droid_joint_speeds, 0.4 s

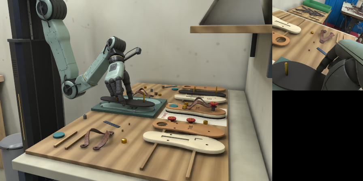R joints -14 10 127 -37 -108 70, 572 7 63, 33 11 -94, 34 -94 1, 35, tips 19 19 148, 19 92 150, 8 54 78, -14 51 69. Torso joints 566. Base. Camera 1212 -689 343, -63 74 -25, 76 65 0

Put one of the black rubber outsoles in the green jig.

[-0.04, -0.04, 0.04, -0.02, -0.02, 0.02, 0.83, 0.000, 0.000, 0.000, 0.000, 0.000, 0.000, 0.000, 0.000, 0.000, 0.000, 0.000, 0.000, 0.000, 0.000, 0.000, 0.000]
